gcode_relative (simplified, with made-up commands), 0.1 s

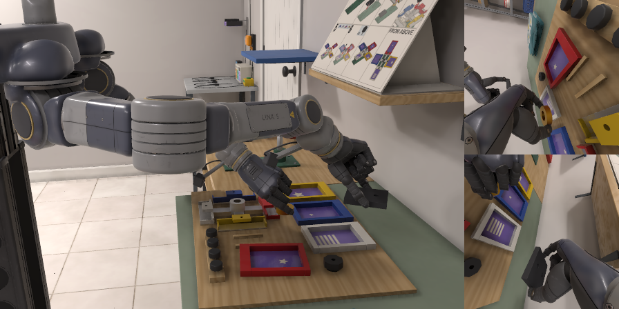R 653 -198 163, 53 -31 -79, 48 88 -1, 45, tips 15 6 124, 16 87 125, 6 45 63, -10 43 56, -22 42 51. L 527 -47 78, 67 15 -72, -22 98 0, 21, tips 15 -21 124, 15 -71 125, 6 -43 67, -10 -40 60, -21 -40 54. Base. Camera 282 -987 517, 13 94 -31, 99 -14 -2

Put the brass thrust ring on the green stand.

T1 G91 G1 X-1.8 Y8.1 Z0.2 A0.1 B0.3 C-4.2 S29.5
T2 G91 G1 X5.7 Y18.1 Z7.2 A0.0 B0.0 C-2.1 S6.4
T2 M100 (thumb) -0.1 -1.2 0.1
T2 M100 (index) 0.2 2.0 0.2
T2 M100 (middle) 0.0 0.0 -1.8
T2 M100 (ring) 0.1 -0.9 -0.6
T2 M100 (little) -0.9 -0.3 -1.3
